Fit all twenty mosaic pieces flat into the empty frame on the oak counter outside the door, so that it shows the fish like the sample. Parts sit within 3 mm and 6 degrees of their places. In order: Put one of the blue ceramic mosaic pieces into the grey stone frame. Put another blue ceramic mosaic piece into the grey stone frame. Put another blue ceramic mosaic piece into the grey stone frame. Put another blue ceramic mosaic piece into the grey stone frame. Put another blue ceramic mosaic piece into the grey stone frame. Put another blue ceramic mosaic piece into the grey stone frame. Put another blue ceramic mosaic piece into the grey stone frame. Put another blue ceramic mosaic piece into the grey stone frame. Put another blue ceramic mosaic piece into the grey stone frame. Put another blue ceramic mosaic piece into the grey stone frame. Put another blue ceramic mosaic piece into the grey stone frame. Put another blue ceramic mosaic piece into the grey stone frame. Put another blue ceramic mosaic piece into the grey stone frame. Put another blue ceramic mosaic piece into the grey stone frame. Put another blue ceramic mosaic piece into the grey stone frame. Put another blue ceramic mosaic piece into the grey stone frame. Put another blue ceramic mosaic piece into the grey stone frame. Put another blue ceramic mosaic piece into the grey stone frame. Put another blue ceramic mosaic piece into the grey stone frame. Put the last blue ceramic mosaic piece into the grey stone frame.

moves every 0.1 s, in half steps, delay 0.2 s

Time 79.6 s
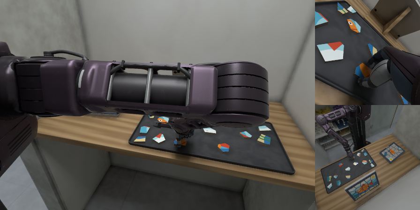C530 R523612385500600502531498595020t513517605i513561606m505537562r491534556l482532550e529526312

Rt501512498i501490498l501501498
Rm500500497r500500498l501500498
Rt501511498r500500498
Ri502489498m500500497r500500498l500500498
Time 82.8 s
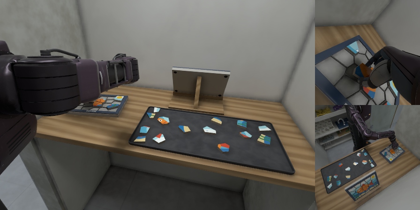C530 R412604455500600500492500600019t513518604i513560605m506538553r492535548l482535543e472546398

hold
hold
hold
hold
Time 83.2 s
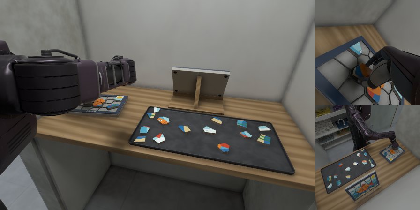C530 R410606455499600500491499600019t513518604i513560605m506538553r492535548l482535543e470548398

hold
R499498496
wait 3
R497504497502500499500
R496510495503502497500
R496514495
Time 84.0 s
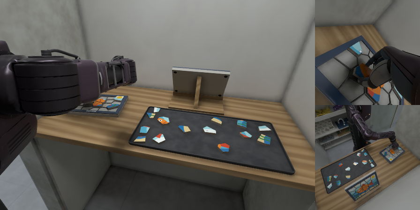C530 R411606455499600501492499600019t513518604i513560605m506538553r492535548l482535543e471548398

R497512497t501508498i501492498r500501499
Rt500503500i500497500r500500499
Rt500499500i500501500r500499500
Rt500497500i500503500r500500501
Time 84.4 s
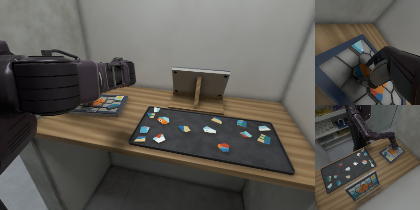C530 R410608455500600502492498600019t513518604i513560605m506538553r492536547l482535543e470549398

Rt500496500i500504500
hold
Rm500499503r500499502l500499501
Rm500500505r500498503l500499504
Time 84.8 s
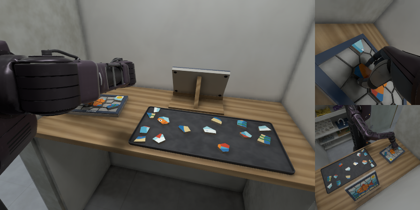C530 R410609455500600502492498600023t513515605i513563605m506538553r492535548l482535543e470549398

Rm500500505r500498503l500499503
Rm500500505r500499505l501499505
Rt500501500m500499504
Rm500499503l500500503
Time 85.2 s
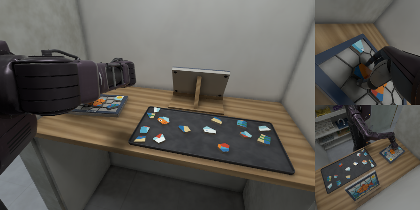C530 R410609455500600502492498600026t513513605i513565606m506537557r492534551l482534546e470549398

Rr500500501
Rm500500501r500500501l500500501
R499488498
R499472498
R507460489501492502500t500496500i500504500
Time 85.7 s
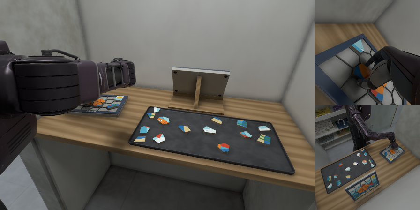C530 R410609455500600502492498600025t513513605i513565606m506536562r492533555l482533550e470549398

R523458475501480502500
R550470453500464500500
R574486433499448498500e613474457
R590496417499436498500e630468438
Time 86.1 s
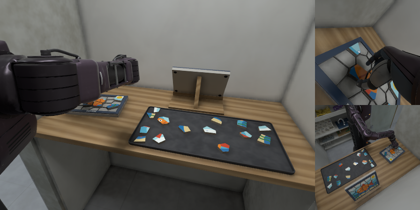C530 R412602453500600502487498599029t513511605i513568606m506536562r492533555l482533550e475546397

R594498410500434500500e627464425
R598500408498436501500
R598500408498440501500
R600500408497444500500
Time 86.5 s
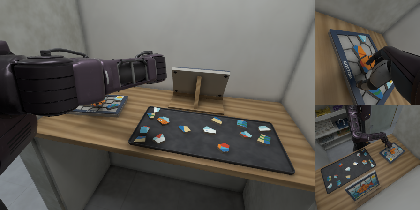C530 R429600438500600503449497586030t513510605i513569606m506536562r492533555l482533550e499540386

R598500408499450498500
R596500409498454501500
R596500409498456501500
R597504411497460500500
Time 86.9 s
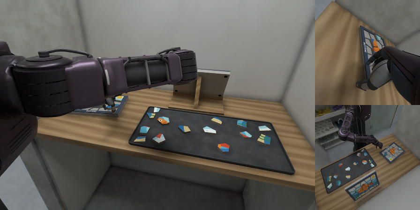C530 R447600422499600502423498564030t513510605i513569606m506536562r492533555l482533550e517534368

R599508409499464498500
R594516413497470500500
R587524420498474501500
R568532435497482500500
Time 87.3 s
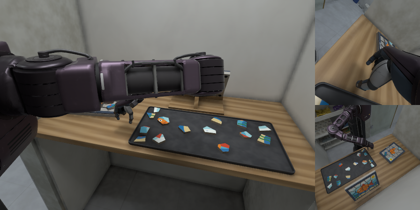C530 R469601402498600502407498537030t513510605i513569606m506536562r492533555l482533550e527532346

R545534457499488498500
R523526478
R509514492
hold
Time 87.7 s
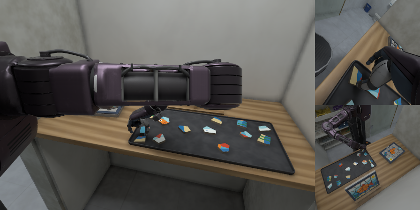C530 R482606390497600501403497525030t513510605i513569606m506536562r492533555l482533550e530532333

hold
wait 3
R497500503
hold
R496500501
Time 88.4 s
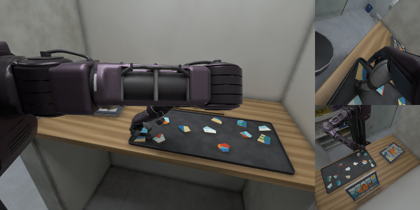C530 R484608388498600501403498524030t513510605i513569606m506536562r492533555l482533550e530532332

hold
hold
hold
R500506500
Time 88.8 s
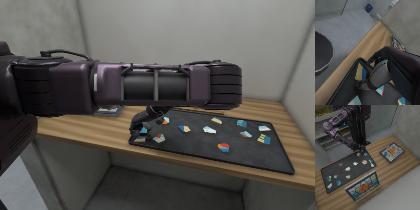C530 R484608388498600501403498524030t513510605i513569606m506536562r492533555l482533550e530532333

R500514500
R500518500
R497518500
hold
hold
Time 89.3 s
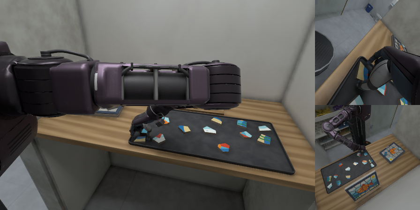C530 R484611389498600501403498524030t513510605i513569606m506536562r492533555l482533550e530532334

R499500498
Rt500506500i500495500
hold
Rt500506500i500495500
Rt500505500i500494500
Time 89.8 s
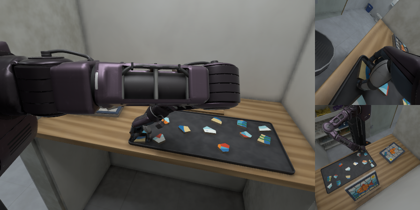C530 R484612388498600501403498524029t513511605i513567606m506536562r492533555l482533550e530533335

Ri500494500
Rt500501499i500497499
Rt500506499i501493499m500500499r500501499l500500499
R498500501t500510498i501491498m500500497r500500497l501500498
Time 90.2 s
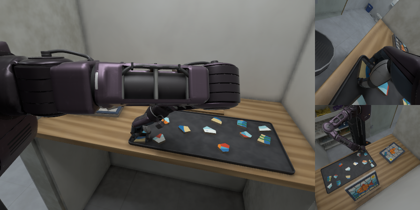C530 R484612388498600501403498524021t513516605i513562606m506536562r492533555l482533550e529533335

hold
Rt501511498i501490498m500500497r500500498l501500498
Rt501511498m500500497r500500498l500500498
Rr500500498l500500498
Rt501511498i501489498m500500497r500500498l500500498
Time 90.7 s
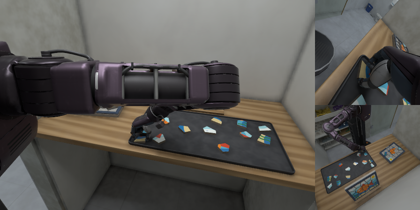C530 R484612389498600501403498524020t513516604i513561605m506537559r492533553l483533548e529533335

R497496500r500500498l500500498
R497480500m500500498r500500498
R494464502
R480456517m500501498r499501498l500501499
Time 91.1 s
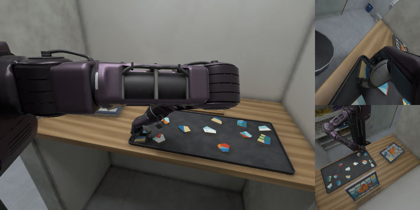C530 R484612389498600501403498524020t513517604i513561605m506537555r492533550l482533545e529533335

R460456533500502500500
R434462558500504500500
R413470573500506500500e484498589
R403482584500506500500e474496606
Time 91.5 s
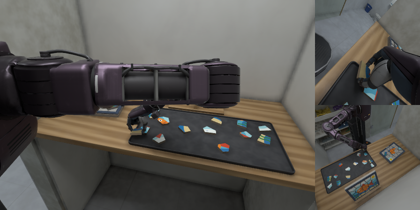C530 R479604393498600501403498525020t513517604i513561605m506538553r491534548l482534544e529532335

R403490584501506502500r500501499l500501499
R402498582501506502500
R402500582503508500500
R400500584503508500500
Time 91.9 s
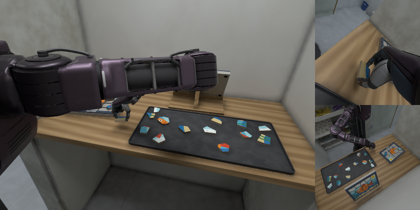C530 R461600409498600501404498528020t513517604i513561605m506538553r491535547l482534543e524532355

R402500582503508500500
R402500582502506499500e421500590
R405500580502506499500e415502582
R411506575503506500500e417510569
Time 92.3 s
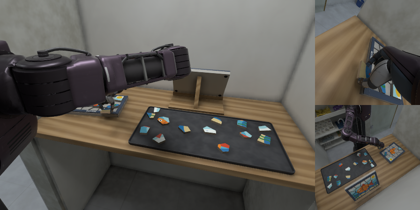C530 R441601426498600501406498533020t513517604i513561605m506538553r491535547l482535543e512533376

R420514567501506502500e420516557
R443524548501506502500e438520539
R466526528
R485520510
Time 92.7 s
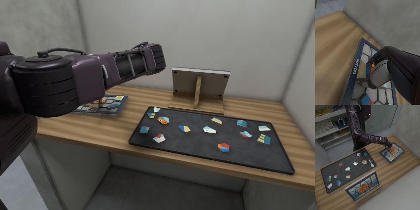C530 R424602441498600501407498536020t513517604i513561605m506538553r491535547l482535543e494535390

hold
R499500498
hold
hold
hold
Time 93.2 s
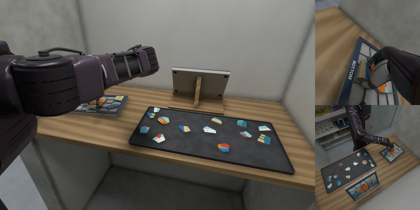C530 R421605443498600502407497537020t513517604i513561605m506538553r491535547l482535543e489537393

hold
R500500497
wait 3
R497506497502500499500
R497512497
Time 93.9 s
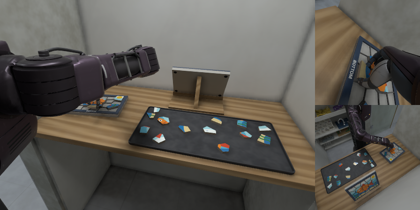C530 R422606443498600502407497537020t513517604i513561605m506538553r491535547l482535543e489537393

R497514497
R499510498t501508499i501492499r500501500
R499506498t500503500i500497500
Rt500499500i500501500r500499500
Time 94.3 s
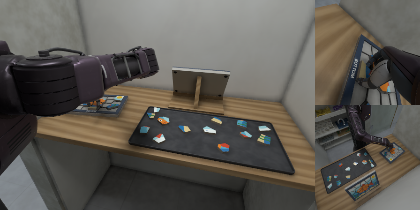C530 R422608443498600503407497537020t513517604i513561605m506538553r491535547l482535543e489538393

Rt500497500i500503500r500499500
Rt500496500i500504500
hold
Rt500499500i500502500m500499503r500500502l500500502
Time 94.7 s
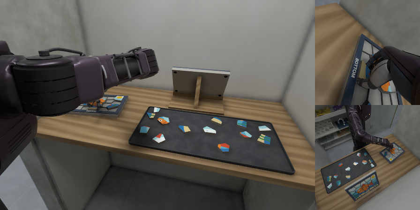C530 R422609443498600503407497538023t513515604i512563606m506538553r492535547l482535543e489539393

Rm500499506r500499505l500499503
Rm500499506r500499504l501498505
Rm500500505
Rm500500504r500501503l500500502
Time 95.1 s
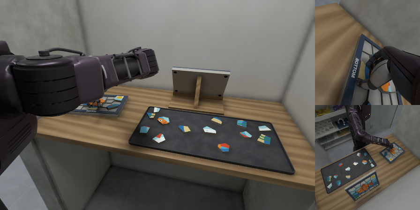C530 R422609443498600503407497537026t512512604i512566606m506536557r492534550l482534545e489539393

Rl500500501
Rr500500503l500500501
Rl500500501
R499488498l500500501
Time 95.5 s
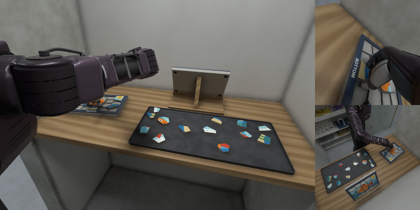C530 R422609443498600503407497537026t512513604i512566606m506536562r492534554l482533549e489539393

R499472498
R512460495499506498500t500492500i500508500
R532460489499518498500
R563470481499534498500
R589486470500550500500
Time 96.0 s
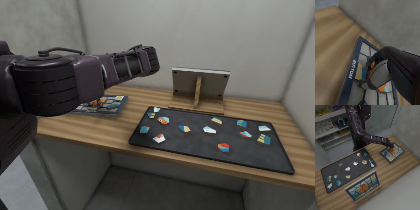C530 R422605443498600503407497538027t512512604i512567606m506536562r492534555l482533549e490536393

R604496459500560500500
R606498453498564501500
R602498451498566501500
R601500449500566500500
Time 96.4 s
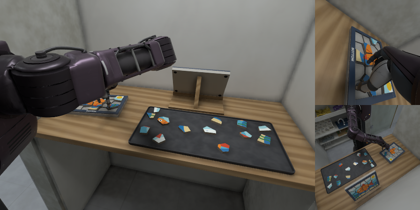C530 R439601438500600503424498565038t512505604i512574606m506536562r492534555l482533549e504529384

R597500445500564500500
R594500437500564500500
R593502430500566500500
R589506425500566500500
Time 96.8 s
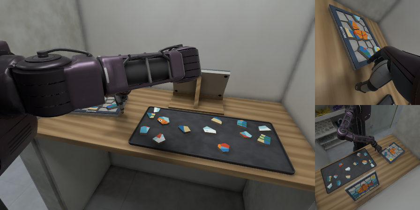C530 R457601429500600502454498589038t512505604i512574606m506536562r492534555l482533549e518532366

R582516426500562500500
R575526427498556501500
R558532441498544501500
R536532459499530498500
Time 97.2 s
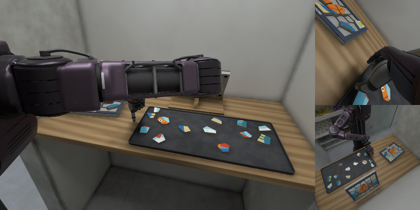C530 R478602413500600503503497600038t512505604i512574606m506536562r492534555l482533549e526534348

R516526479499516498500
R504514492
hold
hold
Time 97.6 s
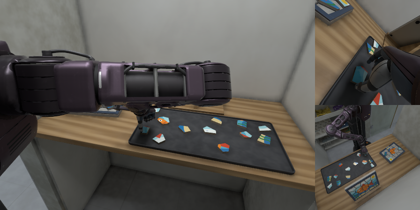C530 R487608404500600503526497597038t512505604i512574606m506536562r492534555l482533549e528535342

hold
hold
R498500501
R497500503
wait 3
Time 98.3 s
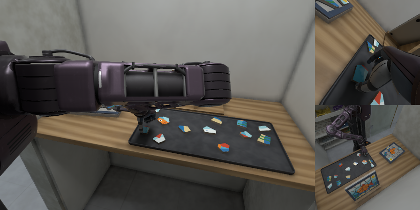C530 R487608404501600502526498596038t512505604i512574606m506536562r492534555l482533549e528535342

R498506501
R498516501500502500500
R497520500
R499518498
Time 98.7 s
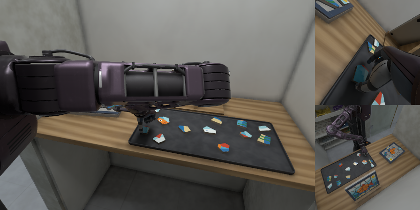C530 R487609404501600502526498596038t512505604i512574606m506536562r492534555l482533549e528535342

R499512498
hold
hold
Rt500506500i500497500
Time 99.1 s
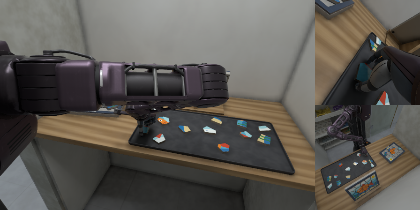C530 R487612404500600502527498596038t512505604i512574606m506536562r492534555l482533549e527536344

hold
hold
Rt500504500i500497500
hold
Rt500504500i500497500
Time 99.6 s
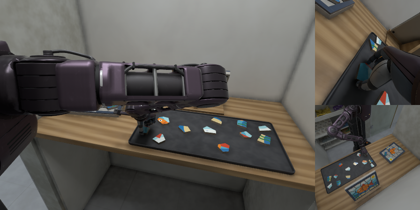C530 R487613404500600502527498596032t512510604i512571606m506536562r492534555l482533549e527537344

Ri500496500
Rt501500500i500500499
Rt501504499i501495499m500500499
Rt501510499i501491499m500500497r500500497l501500498
Rt500510499
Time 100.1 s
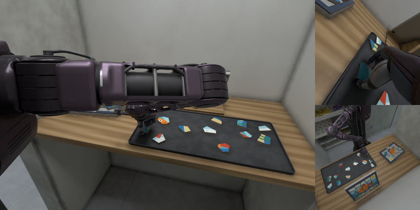C530 R487613404500600502527498596028t512512605i512569606m506536562r492534555l482533549e527537344

Rt500512498i501489499m500500497
Rm500500497r500500498l500500498
Ri501488499r500500498
Rm500500497r500500498l500500498
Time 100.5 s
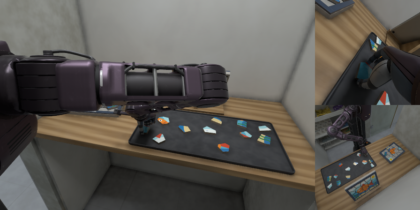C530 R487613404500600502527498596026t513514604i513568605m506536559r492534552l482533547e527537344

hold
R497490500t501511499m500500497r500500498l500501498
R497472500
R499458514500492500500
R497452537500480500500i501489499m500501499r500501498l500501499
